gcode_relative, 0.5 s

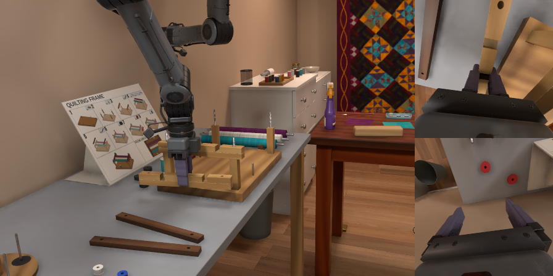R 380 -430 1036, 0 0 -100, 0 100 0, 94. L -44 250 874, 0 0 -100, 16 -99 0, 24. Base. Camera -554 1149 1262, 42 -87 -26, -90 -42 -6

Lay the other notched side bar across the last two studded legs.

T2 G91 G1 X0.0 Y0.3 Z114.1 A0.0 B0.0 C0.0 S0.3
